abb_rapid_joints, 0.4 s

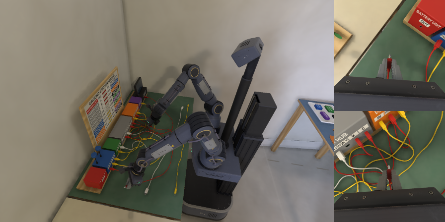R joints -30 43 3 97 -55 54 100, 502 -33 71, 36 -22 -91, -52 -86 0, 11. L joints 6 23 -21 102 -28 26 27, 501 434 72, 37 22 -91, 51 -86 0, 11. Torso joints 398. Base. Camera 252 860 988, 11 -76 -65, -98 -18 4
T_ROB_R: MoveAbsJ [-30.4,43.1,3.4,97.5,-55.2,53.7,99.9], vmax, fine, tool0;
T_ROB_R: g_MoveTo 10.8;
T_ROB_L: MoveAbsJ [5.6,22.6,-20.6,101.7,-28.4,25.6,26.8], vmax, fine, tool0;
T_ROB_L: g_MoveTo 10.8;
Set_torso [397.9];
Set_base [0.0,0.0,0.0];

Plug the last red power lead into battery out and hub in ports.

T_ROB_R: MoveAbsJ [-30.1,52.5,9.9,82.0,-55.5,55.0,82.9], vmax, fine, tool0;
T_ROB_R: g_MoveTo 0.0;
T_ROB_L: MoveAbsJ [17.4,26.4,-6.3,92.3,-20.7,29.5,3.0], vmax, fine, tool0;
T_ROB_L: g_MoveTo 0.0;
Set_base [0.1,0.0,0.0];
